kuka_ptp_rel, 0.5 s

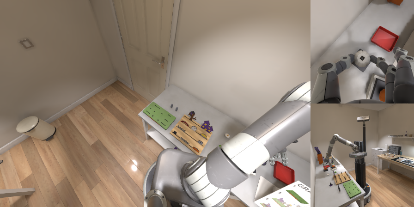R joints 40 51 -16 106 58 -10 70, 396 -575 146, 8 -57 -82, -99 -14 0, 42, tips 0 -34 176, 30 95 177, 0 31 178, -30 95 176. Torso joints 901. Base. Camera 10 175 960, 56 14 -81, 25 -97 0

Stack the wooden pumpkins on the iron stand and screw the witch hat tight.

PTP_REL {A1 4.70, A2 4.68, A3 5.83, A4 -2.16, A5 -2.81, A6 -5.57, A7 3.86}
GRIP(26.7)
